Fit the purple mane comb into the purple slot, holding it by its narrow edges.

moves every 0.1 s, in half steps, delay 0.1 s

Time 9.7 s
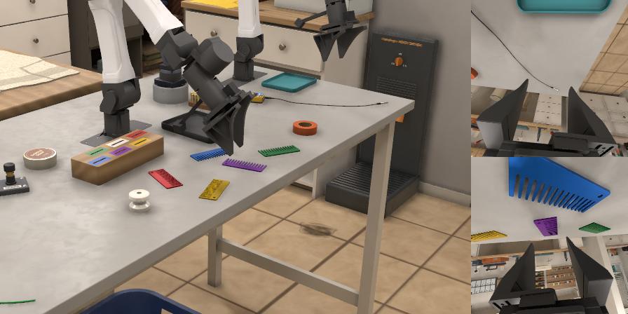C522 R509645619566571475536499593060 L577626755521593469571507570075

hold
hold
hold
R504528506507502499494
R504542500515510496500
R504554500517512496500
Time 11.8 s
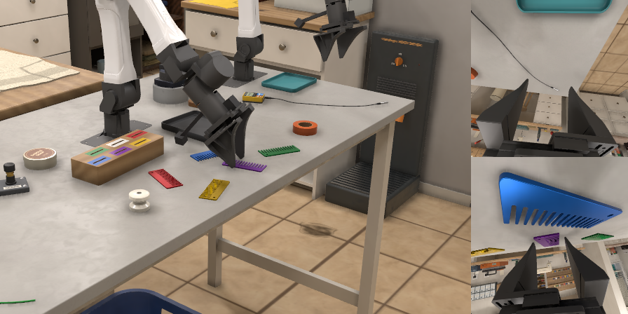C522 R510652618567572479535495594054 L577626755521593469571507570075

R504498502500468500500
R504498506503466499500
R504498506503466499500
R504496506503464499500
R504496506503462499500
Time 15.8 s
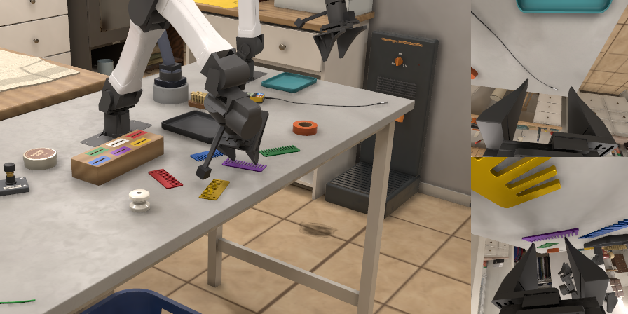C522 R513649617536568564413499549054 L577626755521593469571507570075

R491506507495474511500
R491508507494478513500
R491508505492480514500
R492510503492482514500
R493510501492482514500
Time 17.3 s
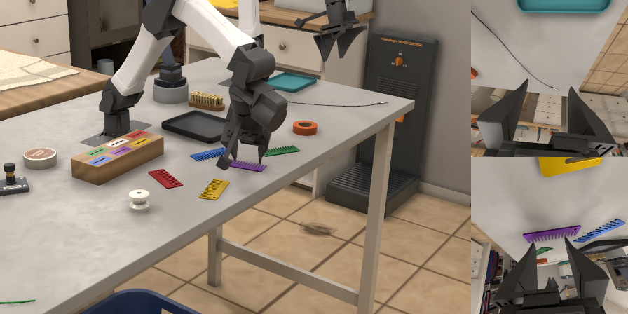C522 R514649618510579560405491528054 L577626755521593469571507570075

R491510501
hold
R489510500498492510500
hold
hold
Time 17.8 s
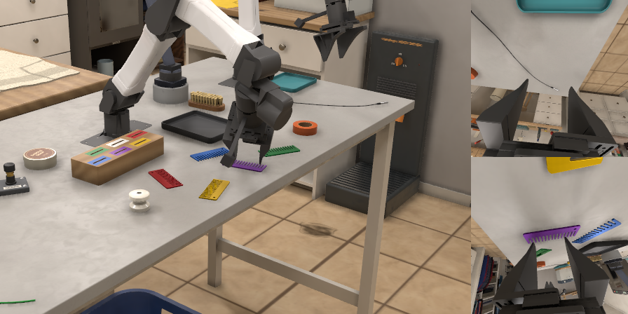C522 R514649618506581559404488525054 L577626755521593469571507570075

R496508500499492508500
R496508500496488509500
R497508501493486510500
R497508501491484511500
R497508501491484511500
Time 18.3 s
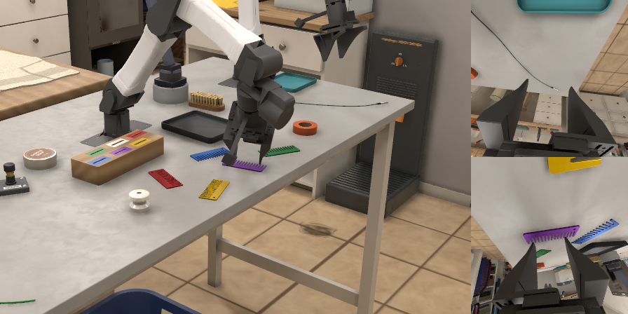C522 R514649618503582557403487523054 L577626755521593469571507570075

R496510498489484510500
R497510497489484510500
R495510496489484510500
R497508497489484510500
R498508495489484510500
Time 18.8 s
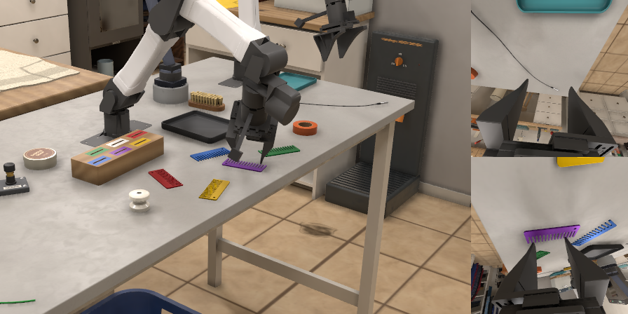C522 R514649618497585552403486517054 L577626755521593469571507570075

R497508497489484510500
R495510496489486510500
R495510496489486510500
R495510496489484510500
R497510497489484510500
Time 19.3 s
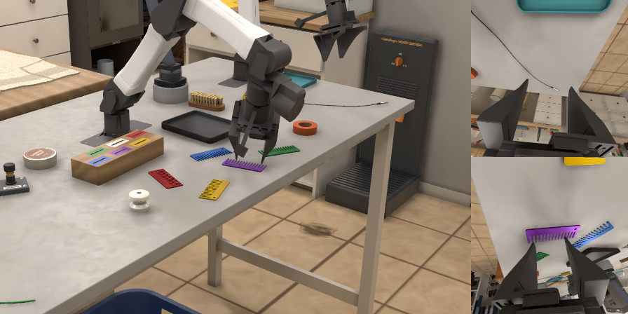C522 R514649618491588547402484513054 L577626755521593469571507570075

R497508497489484510500
R498508495489484510500
R499508493489484510500
R499508493489484510500
R498508495489484510500
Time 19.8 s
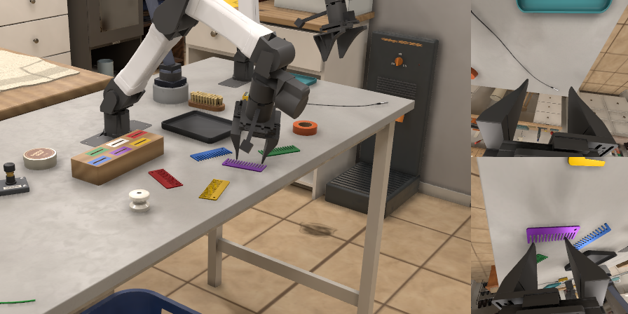C522 R515649618486590541402482508054 L577626755521593469571507570075

R497508497488484512500
R499510497488484512500
R500510496488484512500
R498510495488484512500
R496508494488486512500
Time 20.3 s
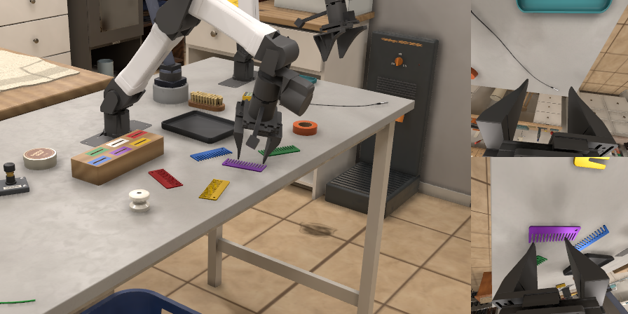C522 R515650618481592534402479503054 L577626755521593469571507570075

R496508494488486512500
R498508495488486512500
R498508495488484512500
R498508495488484512500
R498508495488484512500
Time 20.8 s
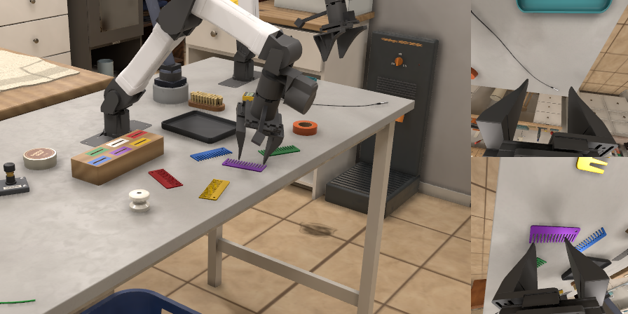C522 R515650618476593527403476498054 L577626755521593469571507570075

R498508495488484512500
R498508495488484512500
R498508495488484512500
R498506495488484512500
R498506495488484512500
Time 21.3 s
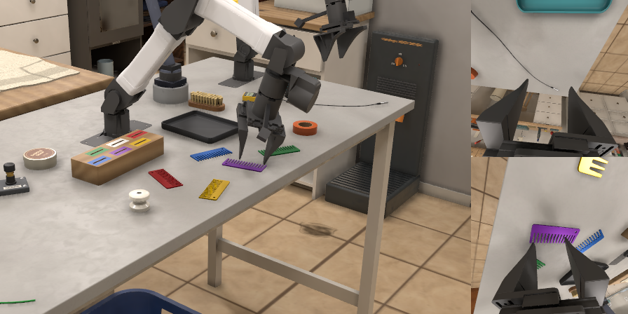C522 R516650618472594520404472494054 L577626755521593469571507570075

R495508496489484515500
R486514498489484519500
R477522503492484523500
R474522504492484523500
R474522504492484523500
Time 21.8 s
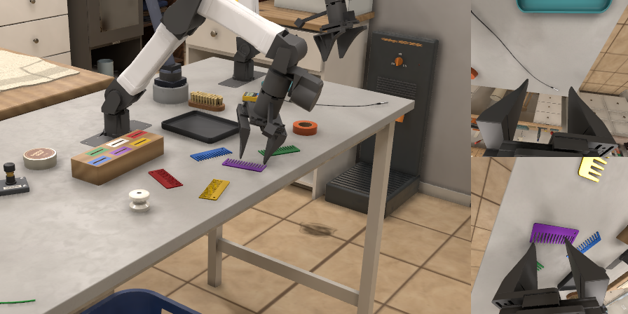C522 R516650617467594512406468489054 L577626755521593469571507570075

R476522505492484523500
R476522505492482525500
R476524505492482525500
R476524505492482525500
R478524506492484523500
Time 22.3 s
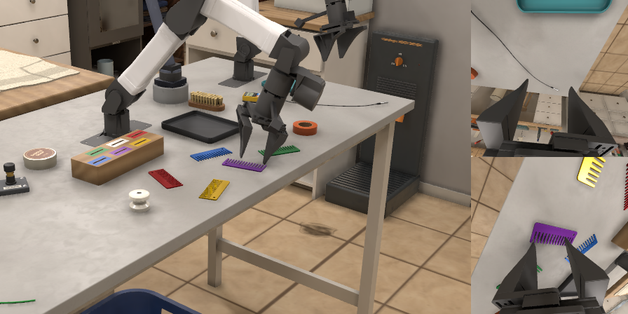C522 R516649617462592503408463485054 L577626755521593469571507570075

R481524505492484523500
R493522501492486518500
R504522495492488514500
R509528495
R509534495
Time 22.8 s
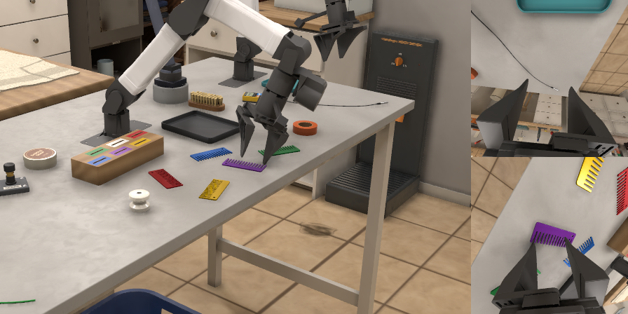C522 R516649617458591495411458482054 L577626755521593469571507570075

R509534495499494508500
R509536495499496506500
hold
hold
hold
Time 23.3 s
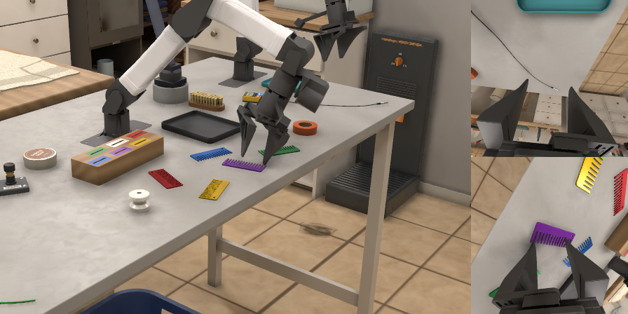C522 R516649617456590495412456481054 L577626755521593469571507570075

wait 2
R505518498501508494500
R503502497501520483500
R511492496500528474500
R520484493500532470500
R523482492500534470500
R519484495500532474500
R508488501502532479500
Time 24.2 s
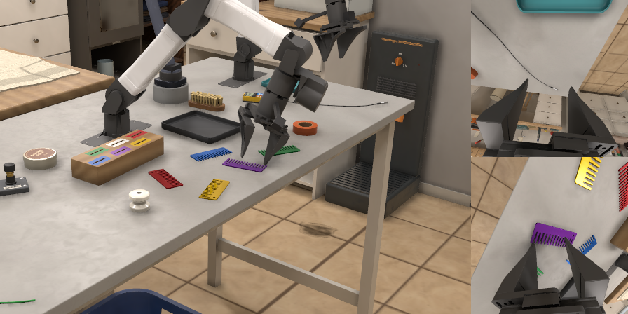C522 R516649616462592500408462491054 L577626755521593469571507570075

R497494507503534482500
R493494506504536480500
R491494507502536479500
R493492506502538479500
R498492504502538479500
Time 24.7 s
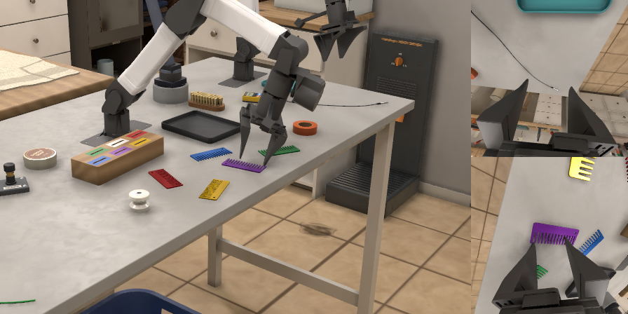C522 R515650617468595506406468505054 L577626755521593469571507570075

R501490503503536477500
R503490503501536477500
R503488503501536477500
R505488504501536477500
R507488503502536475500
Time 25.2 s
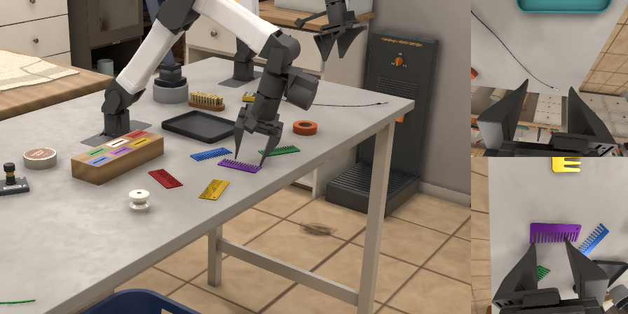C522 R513650617476596512406474521054 L577626755521593469571507570075

R508488501502536475500
R507486503501534477500
R509486504501534477500
R509486504501534477500
R507488503501534477500
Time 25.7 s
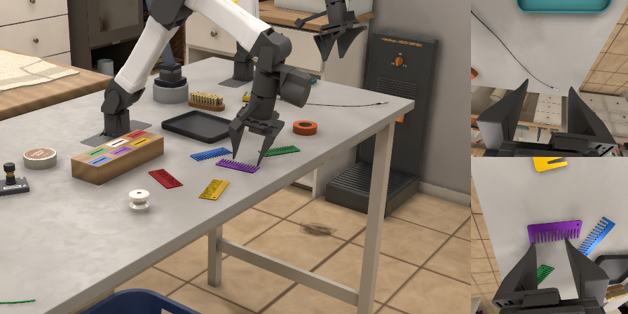C522 R512650617486598516409481536054 L577626755521593469571507570075

R508488501501534477500
R508488501501534477500
R511486500501532477500
R511486500501532477500
R511486500501532477500
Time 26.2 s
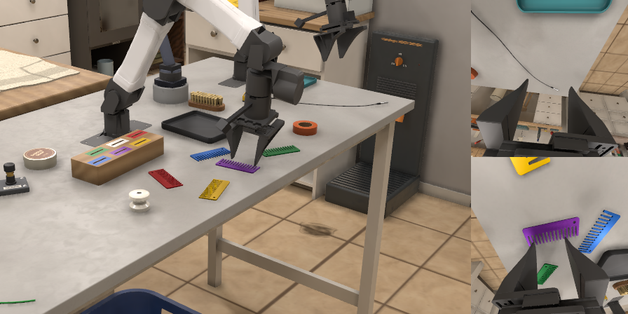C522 R512651618496598518414488550054 L577626755521593469571507570075

R509486499501532477500
R508486501501532477500
R509486499501532477500
R511486500501532477500
R512486498501532477500
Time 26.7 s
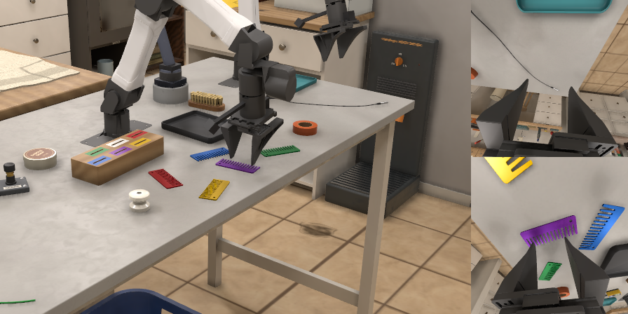C522 R511650618506598518422493562054 L577626755521593469571507570075

R511488500501530477500
R511488500503530477500
R511488500502530479500
R512488498502530479500
R512486498501530478500
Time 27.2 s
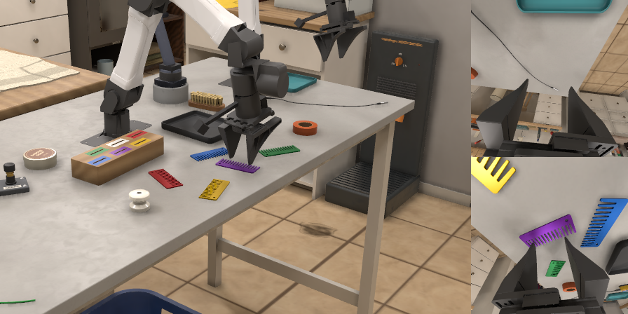C522 R510651618516597517432498573054 L577626755521593469571507570075

R509486499501528478500
R510486498501528478500
R512486498501528477500
R512486498503528477500
R512486498502528479500
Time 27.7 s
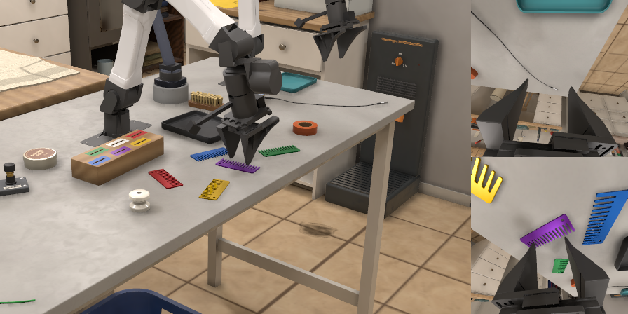C522 R510651618525596515442502582054 L577626755521593469571507570075

R512486498502528479500
R512486498501528478500
R511488500502528479500
R512488498502528479500
R512486497502526479500
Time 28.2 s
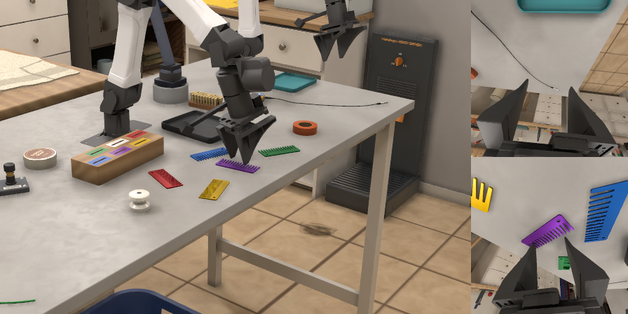C522 R510651619532594512454505589054 L577626755521593469571507570075

R512486497501526478500
R510486498501526478500
R510486498502526479500
R510486498502526479500
R511486494502526481500
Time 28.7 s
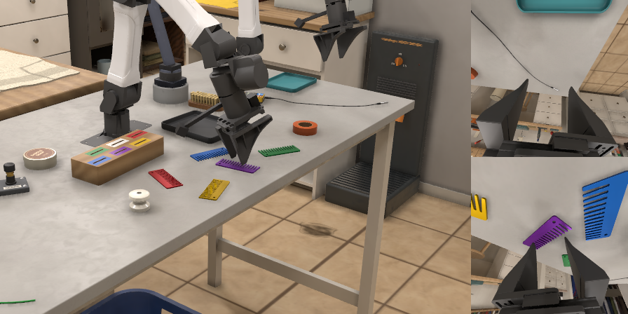C522 R509651619540592508466507594054 L577626755521593469571507570075

R507488490496528483500
R503488484494528484500
R501488483493528486500
R499488482493528486500
R502488481493528486500
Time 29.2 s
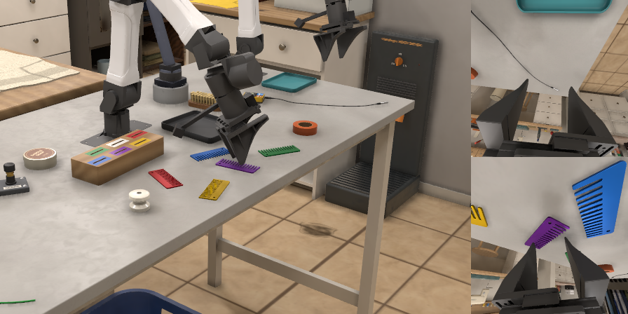C522 R509651618545589503478508597054 L577626755521593469571507570075

R501488483494528484500
R501488483494528484500
R501488483494528484500
hold
hold
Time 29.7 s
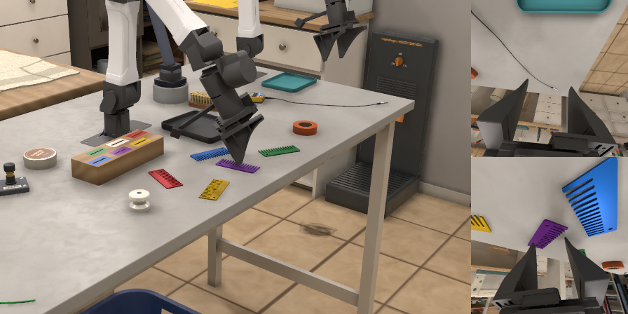C522 R509651618550587497490509599054 L577626755521593469571507570075

R503488484494518489500
R500488485494520489500
R497488488497524488500
R497488488497526488500
R499488487496526485500
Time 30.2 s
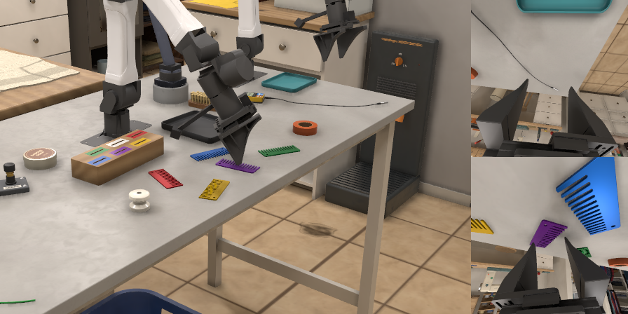C522 R509651618553585493497510599054 L577626755521593469571507570075

R500488485496526485500
R504488491496524485500
R509488495496522485500
R509488495496522485500
R508488497496522485500
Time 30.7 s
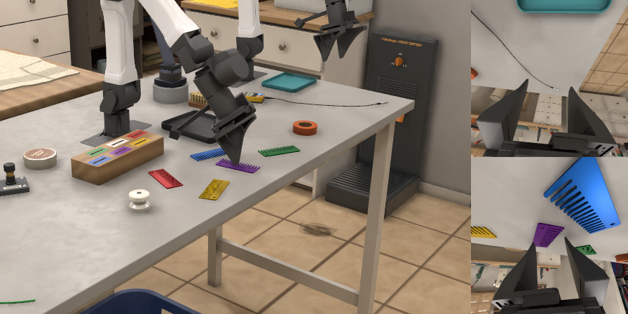C522 R509651618556582488508509599054 L577626755521593469571507570075

R506488496496524485500
R506488496496524485500
R504488495496524485500
R505488493496524485500
R505488493496522485500
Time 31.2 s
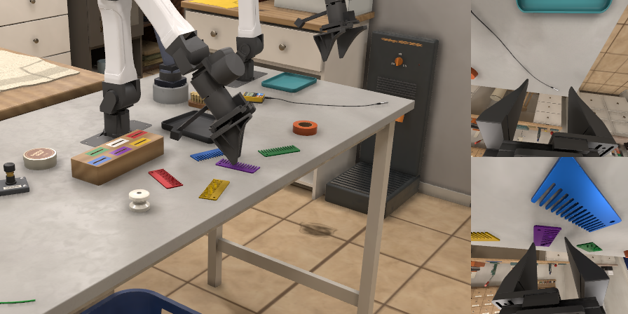C522 R509651619559579483517508598054 L577626755521593469571507570075

R505488493496522485500
R505486493496522485500
R505486493496522485500
R505488493496522485500
R505488493496522485500
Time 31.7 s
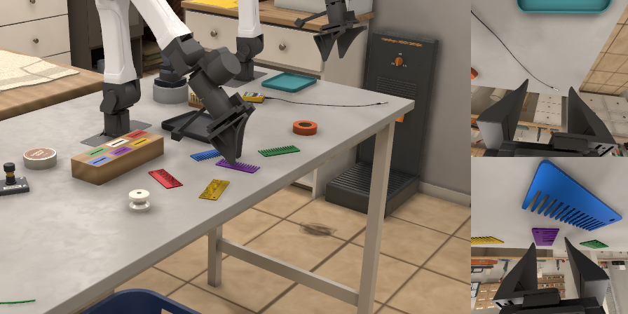C522 R509651618560576478527507596054 L577626755521593469571507570075

R504490495497522486500
R504488495498522484500
R505488493496522483500
R502490494496522485500
R500508496498518490500
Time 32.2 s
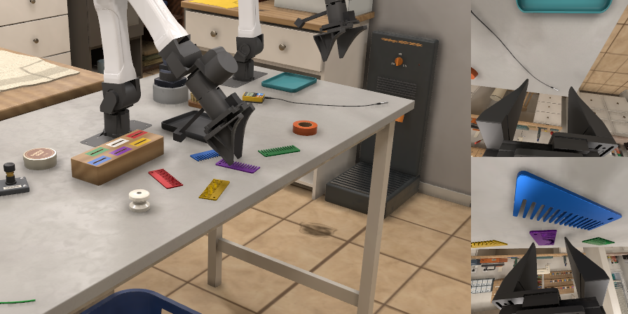C522 R509651618562573472538504593054 L577626755521593469571507570075

R496524498500516496500
R496526498501512498500
R496526498
hold
hold
